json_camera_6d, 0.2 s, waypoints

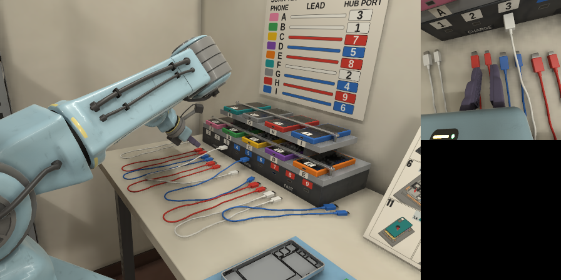R -47 11 982, 59 51 63, 56 30 -77, 15. Base. Camera 1213, 3 -94 -34
{"arm": {"position": [-0.047, 0.011, 0.982], "rotation": [0.582, -0.807, 0.100, 0.556, 0.305, -0.774], "gripper": 0.015}, "base": [0.000, 0.000, 0.000]}

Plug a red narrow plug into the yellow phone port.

{"arm": {"position": [-0.029, 0.032, 1.004], "rotation": [0.577, -0.810, 0.106, 0.566, 0.303, -0.767], "gripper": 0.015}, "base": [0.000, 0.000, 0.000]}
